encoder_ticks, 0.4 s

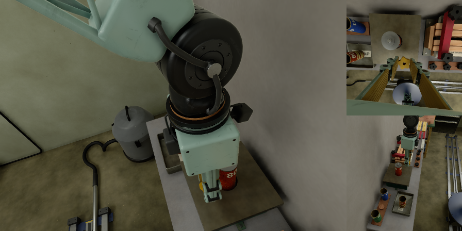R joints -7 38 102 0 40 -168, 800 100 214, 1 0 -100, -8 -100 0, 38. Torso joints 146. Base. Camera 743 -104 659, 6 71 -70, 95 -24 -17
1964,2478,3206,2048,2500,133,38,146,0,0,2048

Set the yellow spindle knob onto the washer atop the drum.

1948,2472,3105,2048,2613,118,32,146,0,0,2048
